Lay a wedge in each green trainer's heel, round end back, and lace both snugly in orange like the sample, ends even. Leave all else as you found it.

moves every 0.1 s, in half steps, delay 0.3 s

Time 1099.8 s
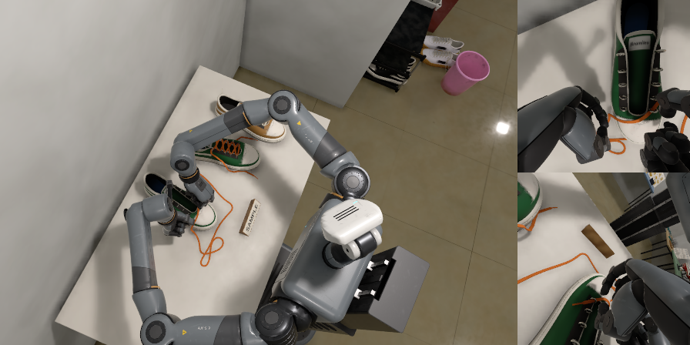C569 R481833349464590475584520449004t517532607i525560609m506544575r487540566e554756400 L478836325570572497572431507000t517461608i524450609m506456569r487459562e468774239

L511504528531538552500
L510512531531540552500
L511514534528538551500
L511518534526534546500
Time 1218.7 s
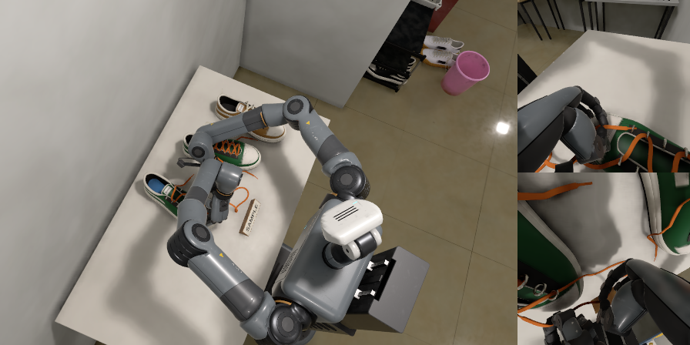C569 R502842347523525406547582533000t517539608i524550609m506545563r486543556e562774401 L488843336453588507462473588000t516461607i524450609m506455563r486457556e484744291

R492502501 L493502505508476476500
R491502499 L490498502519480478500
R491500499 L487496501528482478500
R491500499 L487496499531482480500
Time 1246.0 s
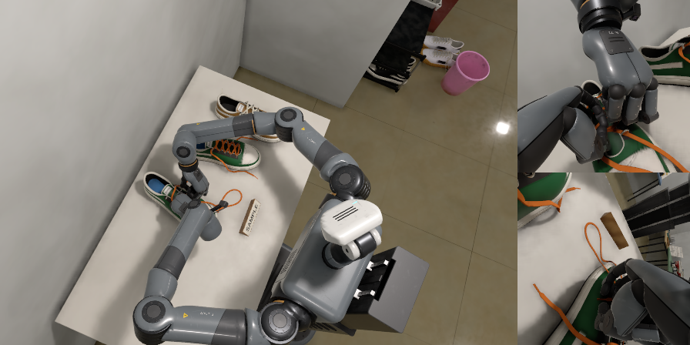C569 R475843355458587473582524448004t517532607i525560609m506544575r487540567e556782396 L473842343495598521580517442000t517461607i524450609m506456568r487459561e466753248

Rt500505500i499495500
hold
Rt500504500i500495500
Rt500503500i500495500
Rt500503500i500495500
Rt500503500i500495499 L500496500
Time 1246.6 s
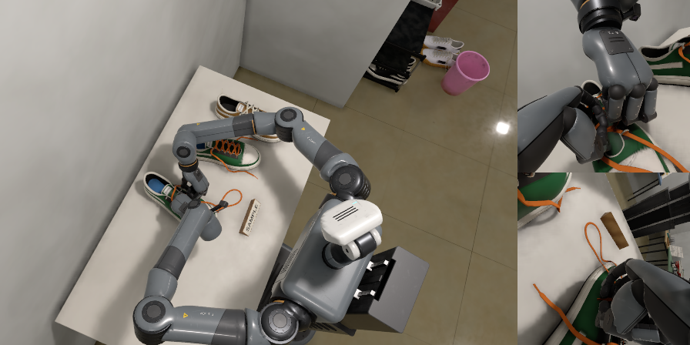C569 R475843355458587473582524448000t517536607i525556609m506544575r487540567e556782396 L473842343495598521580517442000t517461607i524450609m506456568r487459561e466753248

Rt500504500i500495499 L500482496502498499500
R501498502t500505499i500495498 L503468490503496497500
R502490506503494507500 L509466486510490492500
R505484509504484516500t501503498i500497498m500500499 L517470483516482485500
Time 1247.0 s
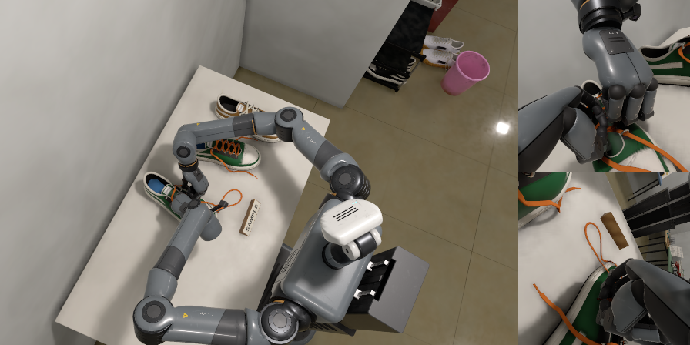C569 R475843355458587473582524448000t517538608i524551609m506544575r487540567e556782396 L473841343495598521580517442000t517461607i524450609m506456568r487459561e466752248

R502482512504474526500t501505497i500495496m500500497r500500497 L523478482520474479500t501497499i500503498m500500499r500500499
R499486515506468536500 L525484482520470475500r500499499
R498486516505464541500m500500497r500500497 L524486480522470474500t501496498i500504498m500500498r500499498
R497486514505462541500m500500497r500500497 L524488480523472476500m500500497r500499498
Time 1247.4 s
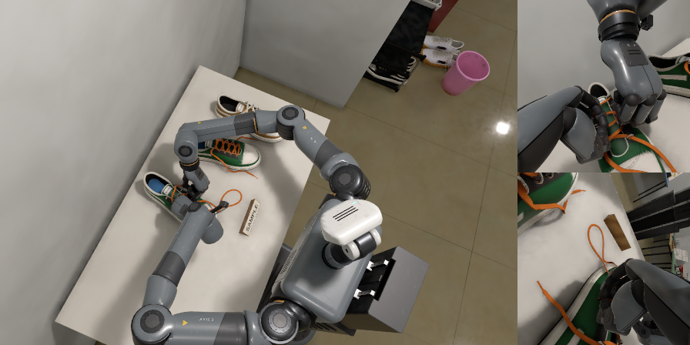C569 R476840356453584471584531455000t517539608i524550609m506544575r487540567e559780399 L475834340500596529587515452000t517461607i524450609m506456568r487459561e466751241

R494482511506462543500m500500497r500500497 L516492487516482485500t501498499i500502499r500499497
R493480509508462542500m500500497r500500497 Lm500500499r500500499
R492480507508462542500m500500497r500500497 Li500501499m500500502r500501501
R492480507506462543500m500500497 Lt501499499m500500503r500501503
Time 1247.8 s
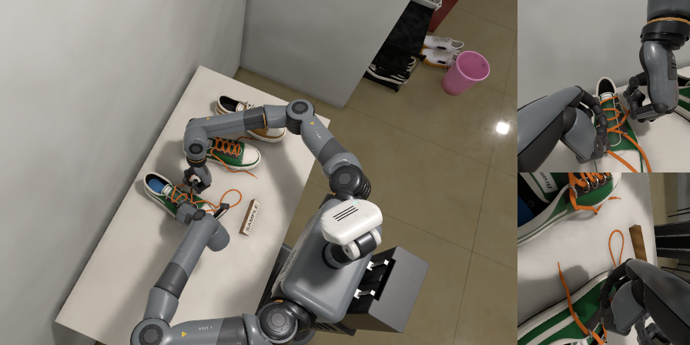C569 R474836359439568460579558480000t517540607i524550608m506544571r487540562e567779403 L481831337509589545596504473000t517460607i524450609m506456566r487458559e466755235

R493478503505462541500m500500497r500501497 Li500501499
R491476499506462543500m500500497 Lt500499499
R489476498506462543500m500500497 Lm500500501r500500501
R490478495506462543500m500501498r500501499
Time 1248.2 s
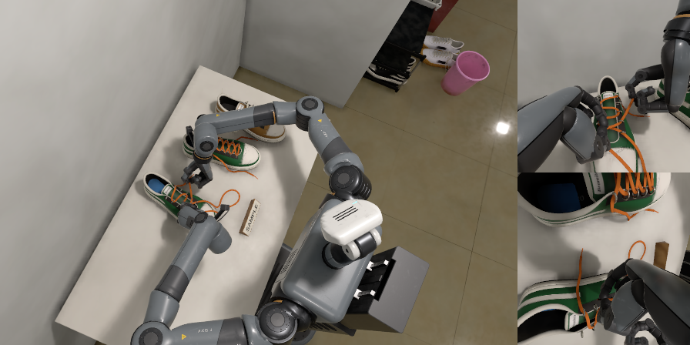C569 R472831360434550445558581504000t517540607i524550608m506544567r487540559e575779405 L481831337509588546597503474000t517461607i524450609m506456567r487459560e466755235

R489478494506462543500
R488478492506462543500r500502499
R488478492506462543500
R487480490506462543500
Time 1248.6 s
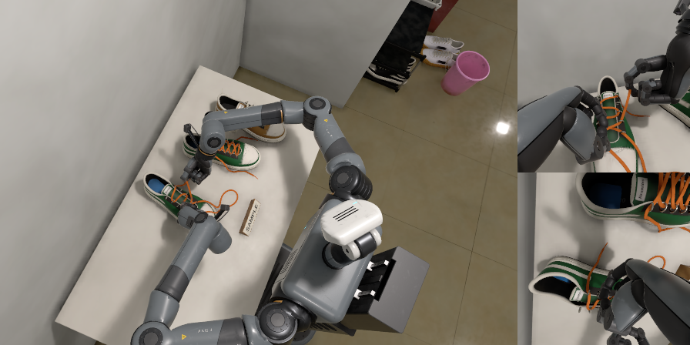C569 R470826359439533428526594521000t517540607i524550608m506545564r487541557e580781406 L481831337509588546597503474000t517461607i524450608m506456568r487459561e466755235

R487480488506462543500
R486480486506462543500
R484482487506462543500
R487482488507466540500
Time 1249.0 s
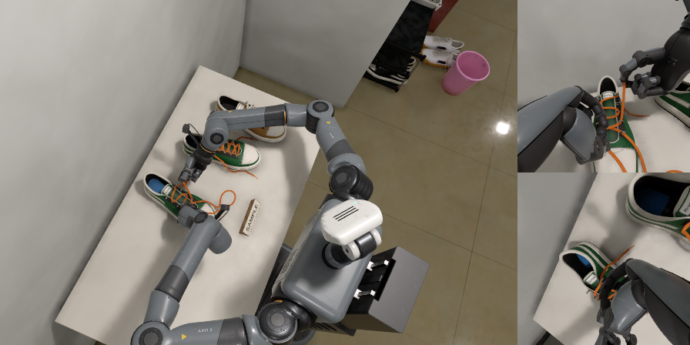C569 R468821357454520414488595529000t517540607i524550608m506545563r486543556e582787404 L481831337509588546597504474000t517461607i524450608m506456568r487459561e466755235

R493488492504480526500
hold
hold
R499500498500500500500
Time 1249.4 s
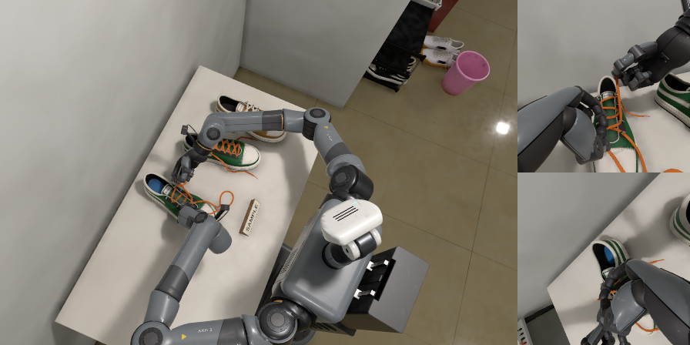C569 R466816354472514405454585526000t517540607i524550608m506545563r486543556e580792401 L481831337509588546597503474000t517461607i524450608m506456568r487459561e466755235

L498498501501496497500
L494496502512484487500t501500500i500498500m500500502r500501502
L490494506522470474500t501504500i501493500m500500504r500501504
L488492507529464469500t501507501i501490501m500500506r500501505
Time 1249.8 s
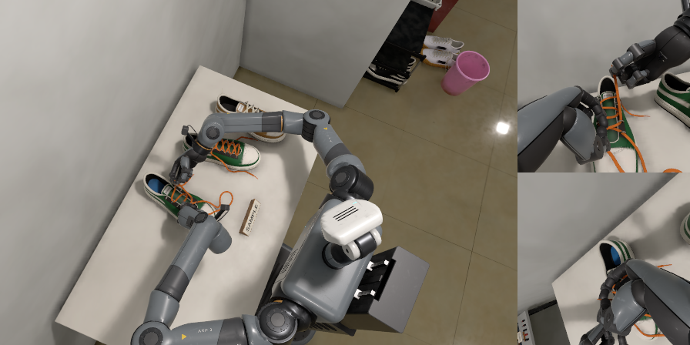C569 R466816354473513405452584525000t517540607i524550608m506545563r486543556e580793401 L481831337509588546597503474000t517461607i524450608m506456568r487459561e466755235

L488492507529464469500
L488492507529464469500r500500502
L488492507528462468500i500499500
L490492506528462468500
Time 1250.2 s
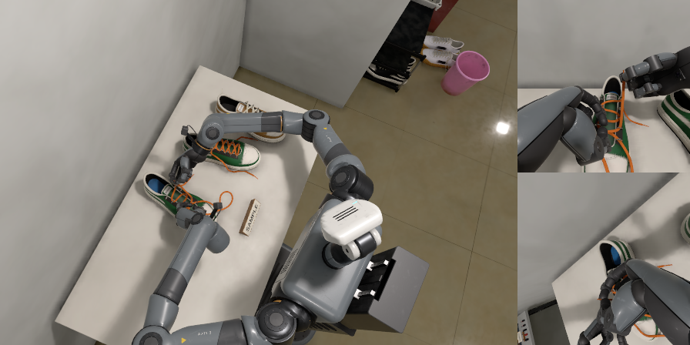C569 R466816354473513405452584525000t517540607i524550608m506545563r486543556e580793401 L479829339513577562599487495000t517465607i525442609m506456573r487460565e467760231

L490494506529462469500e505526490
L490494508529462469500e504524494
L490492508529464469500
L491492510529464469500
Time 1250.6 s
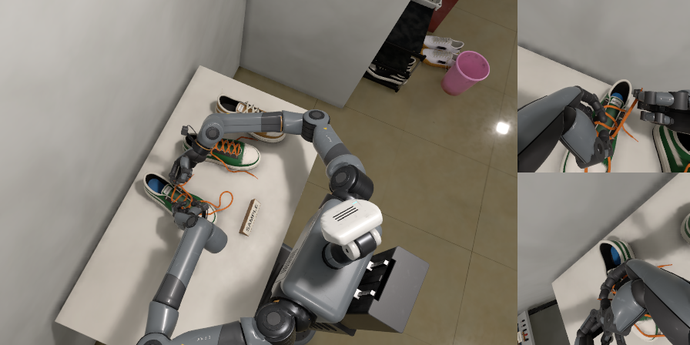C569 R466816354473513405452584525000t517540607i524550608m506545563r486543556e580792401 L476827341508557582589460519004t517468608i525440609m506456575r487460566e468766228

L491492510529464469500
L491492510527462470500
L490494508526464473500
L496496506517478483500
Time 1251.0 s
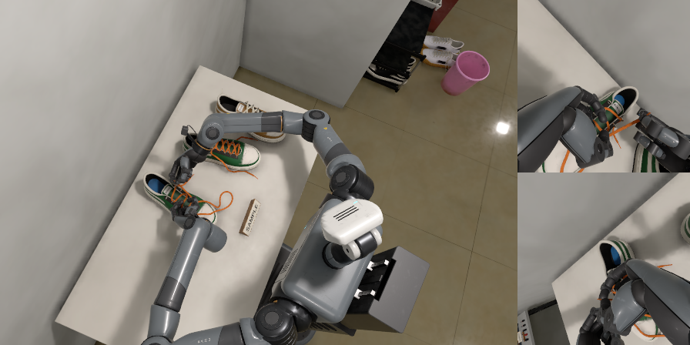C569 R466816354473513405452584525000t517540607i524550608m506545563r486543556e580792401 L474825343497540592573438529004t517468608i525440609m506456575r487460566e469772227

hold
hold
hold
L497504514
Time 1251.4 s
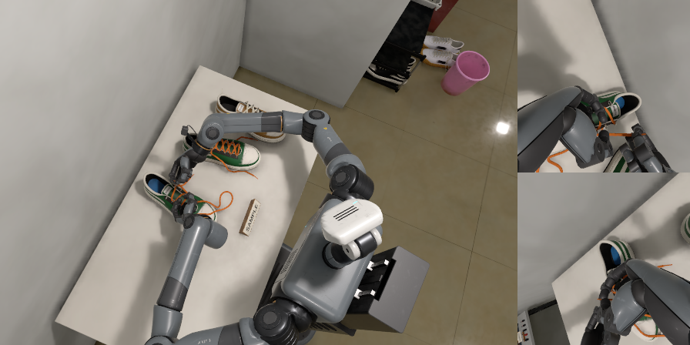C569 R466816354473513405452584525000t517540607i524550608m506545563r486543556e580792401 L472823345483527595555423532004t517468608i525440609m506456575r487460566e471777227

L494508530
R501500502 L494510534
L495510532
L496508527
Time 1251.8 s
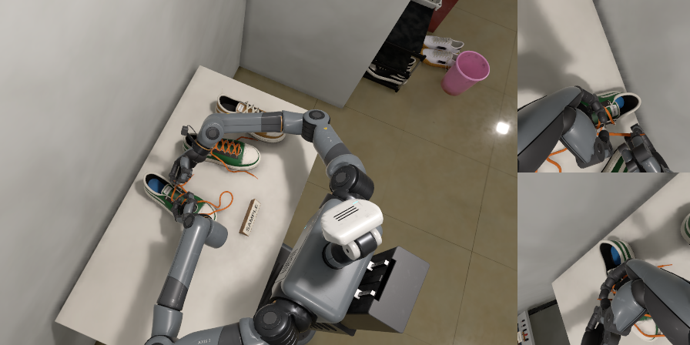C569 R466816353473513405452584525000t517540607i524550608m506545563r486543556e580792401 L471823347483527595555423532004t517468608i525440609m506456575r487460566e470778230

L496506523
L497504514
hold
hold
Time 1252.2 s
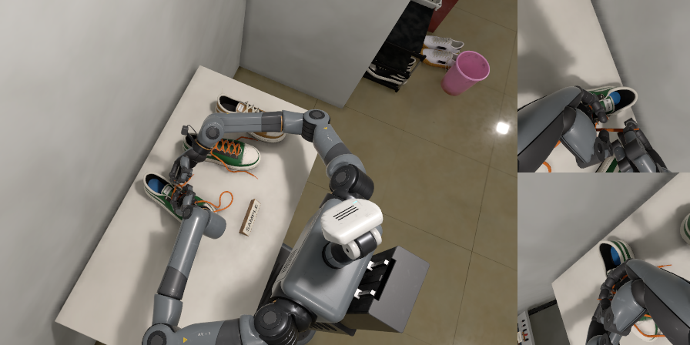C569 R466816354473513405452584525000t517540607i524550608m506545563r486543556e580792401 L470826354483527595555423532004t517468608i525440609m506456575r487460566e470780236

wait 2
Lt500496500i500503500
Lt500494500i500505500
Li500505500
Lt500496500i500506500
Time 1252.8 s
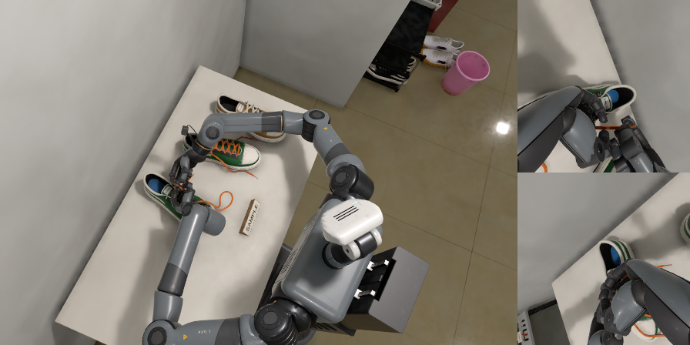C569 R466816354473513405452584525000t517540607i524550608m506545563r486543556e580792401 L470826355483527595555423532003t517468608i525440609m506456575r487460566e470781237

Lt500497500i500506500
Lt500497499i500506499
Lt500496499i500506498
Lt500495499
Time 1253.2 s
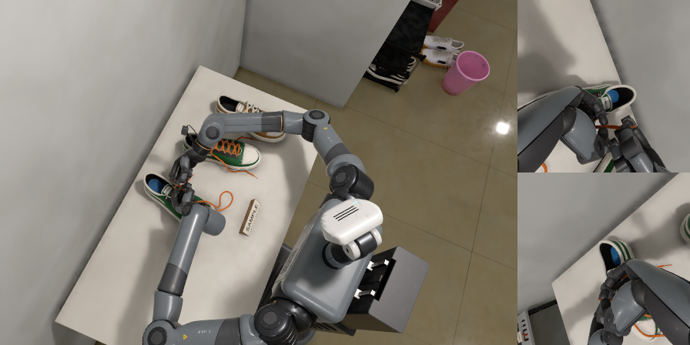C569 R466816354473513405452584525000t517540607i524550608m506545563r486543556e580792401 L470826355483527595555423532000t518462608i525446610m506456575r487460566e470781237

Lt500499499i500502499
Lt501496498i500505497m500500498r500500498
Lt501495497i500506496m500500497r500500497
L502502499
L502504499m500500497r500500497
Lm500500497r500500497
Lm500500497
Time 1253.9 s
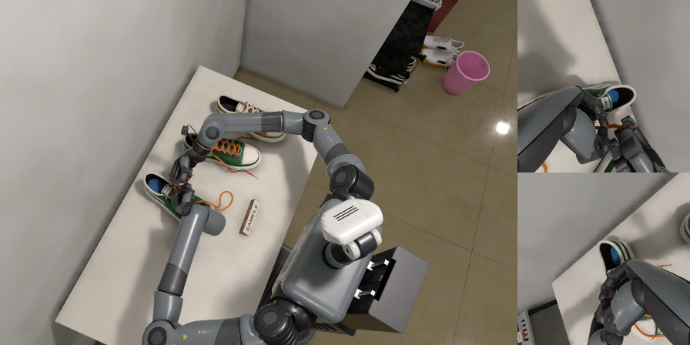C569 R466816354473513405452584525000t517540607i524550608m506545563r486543556e580792401 L470826355483527595555423532000t517461608i524450609m506456572r487460564e470781237

Lm500500497r500500497
Lm500500497
Lm500500497r500499497
Rt501501499i500499499m500499502r500499502 Lm500500497
Rt500496500i500506500m500498507r500497506 Lm500500497r500499498
Rt500492500i501510500m500500508r500498506 Lm500499498r500499499
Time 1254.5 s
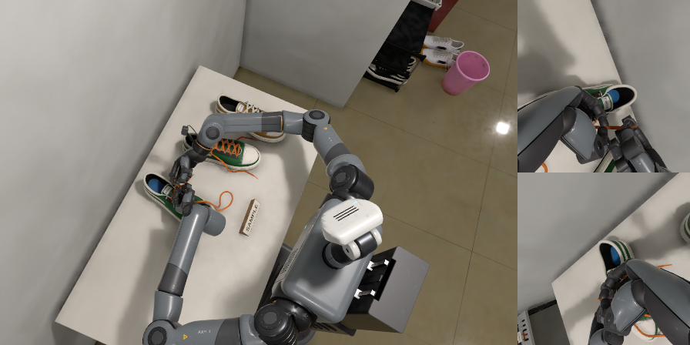C569 R466817354473513405452584525000t517540607i524550608m506545563r486543556e580792401 L470826355483527595555423532000t517461608i524450609m506456567r487459559e470781237

Rt501492500i501510500m500501507r500498507 Lr500499499
Rm500500506r500500506 Lr500499499
hold
Rr500500502
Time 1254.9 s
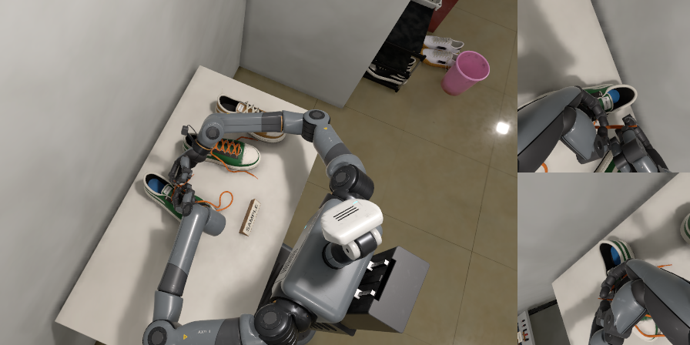C569 R466816354473513405452584525001t517534607i525558608m506544571r487540563e580792401 L470826355483527595555423532000t517461608i524450609m506455564r487458557e470781237

R503500501i500500501
R508500516500498496500
R519500531503498490500t500501500 L504500499499498498500
R535508534506498476500 L512500491487484488500
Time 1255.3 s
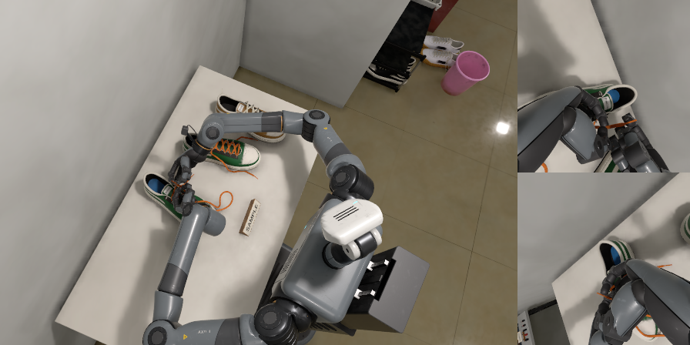C569 R466816354473514405453584525004t518531607i525561609m506543575r487540567e580792401 L470826355483527595555423532000t517461608i524450609m506455564r486457556e470781237

R549518528508498460500 L520502486473468480500
R560526522511498451500 L524502484465460477500
R563532519511496444500 L524502484465460475500
R559536509512496442500 L523504482465460475500
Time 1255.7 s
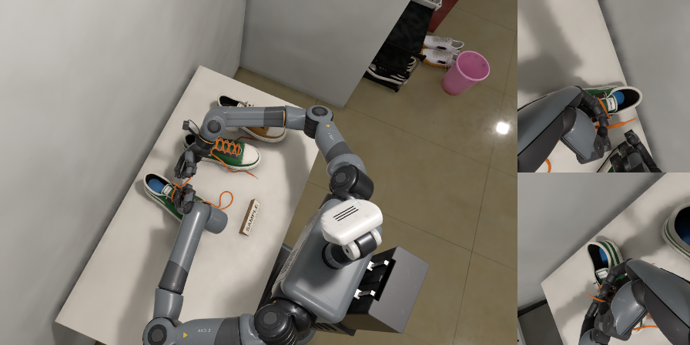C569 R473819360477521405467590528003t518532607i525561609m506543575r487540567e582787404 L472827353475538589544423545000t517461608i524450609m506455564r486457556e470781242

R551538498512496442500 L521506483465460475500
R542542486514494441500 L521508483466460474500e507486568
R534546476513494439500 L521510483466460474500e504468565
R530548471511494440500 L518514485465460475500e505460562
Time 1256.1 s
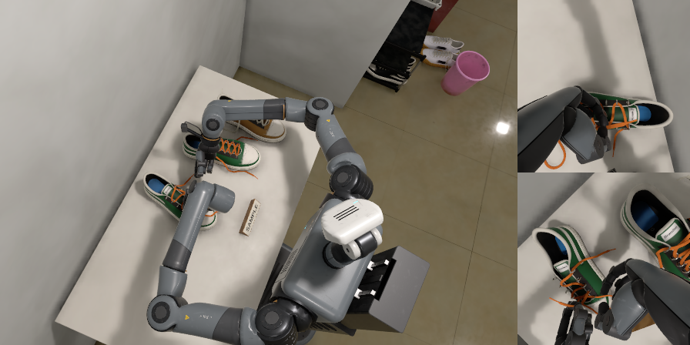C569 R486826362491535407506594534003t518532607i525561609m506543575r487540567e579780406 L476829348461564566513433573000t517461608i524450609m506455564r486457556e472783256

R528546472511496444500 L518518485465460475500e508460559
R517528483509498467500 L517518483465460475500e510462554
R506508493504498488500 L516516485468464478500e513472544
L510510492482478486500e509482529
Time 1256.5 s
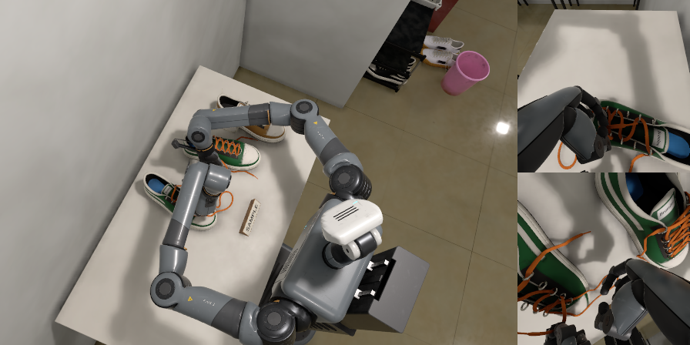C569 R494838356513542410546578543003t518532607i525561609m506543575r487540567e565781401 L481834343461587530473458587000t517461608i524450609m506455564r486457556e473775270

Le503496507
hold
hold
L500500500500500500500
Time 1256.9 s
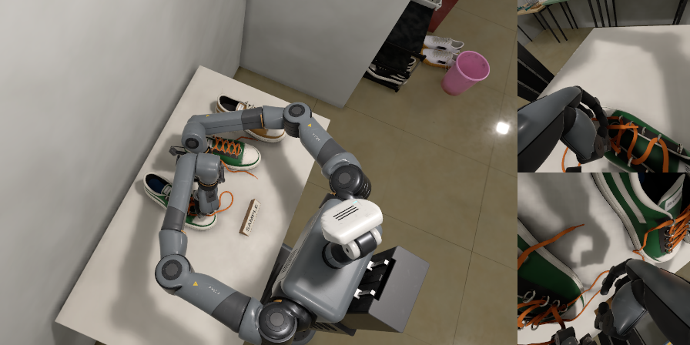C569 R495838356514542410547577543003t518532607i525561609m506543575r487540567e563781400 L483836341465593514458471586000t517461608i524450609m506455564r486457556e475771276

hold
L499502498500506496500
L497506493501516485500e492486490
L494508490500522478500e490484485
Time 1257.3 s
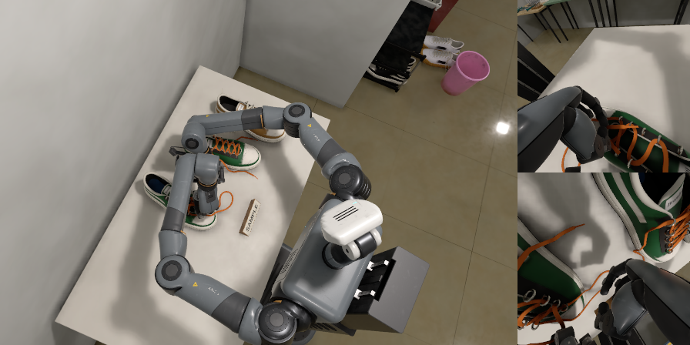C569 R495838356514542410547577544003t518532607i525561609m506543575r487540567e563781400 L483836341465593514458471586000t517461608i524450609m506455564r486457556e475771276

L493508488500526477500e492496484
L496508491499520481500e494502485
hold
hold
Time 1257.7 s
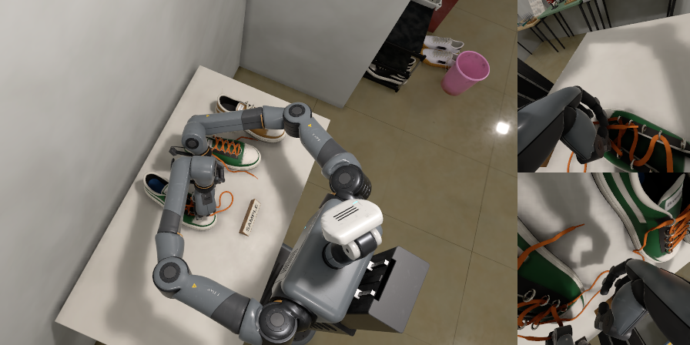C569 R495838356514542410547577544003t518532607i525561609m506543575r487540567e563781400 L482838339483597518470477592000t517461608i524450609m506455564r486457556e473770273

L500500500
hold
L498502501
L494504502
L491504504
